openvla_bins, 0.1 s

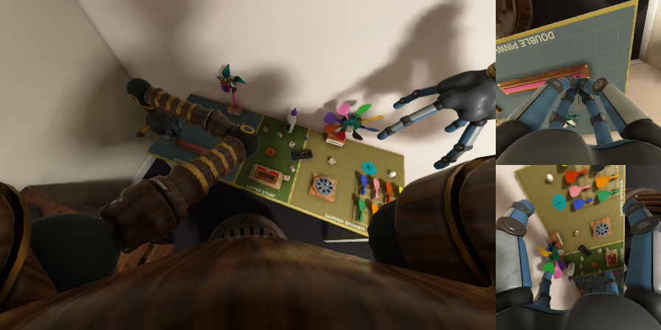R 510 -101 494, -1 43 90, -99 11 -6, 195, tips 0 -110 179, 110 0 179, 0 110 179, -110 0 179. L -380 -147 845, 1 41 91, -98 17 -7, 0, tips 0 7 179, 8 -1 179, 1 -11 179, -11 -1 179. Camera 762, 0 -43 -90

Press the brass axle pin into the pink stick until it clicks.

128 128 128 128 128 128 255 128 128 128 128 128 128 128 128 128 128 128 128 128 129 129 128 128 128 0 128 128 128 128 128 128 128 128 128 128 128 128
